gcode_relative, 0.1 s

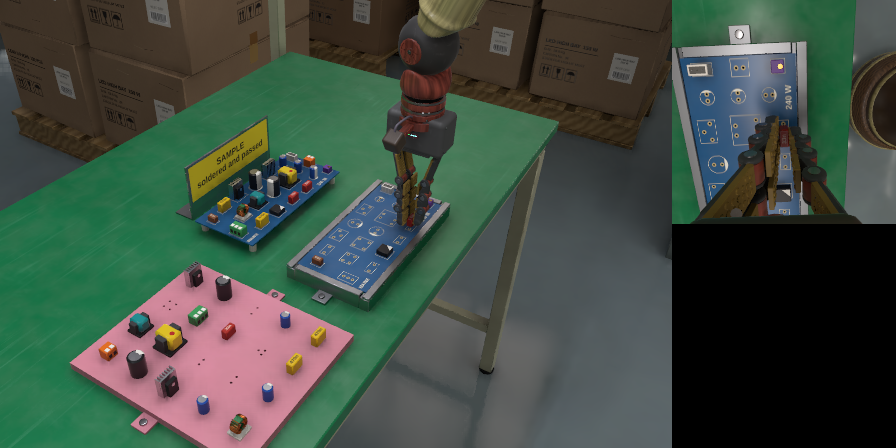R 640 -37 57, 0 -1 -100, -98 -18 0, 9. Camera 169 679 659, 53 -60 -60, -74 -67 1

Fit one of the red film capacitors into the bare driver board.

G91 G1 X0.0 Y-0.4 Z-1.2 A0.0 B0.0 C0.0 S7.6
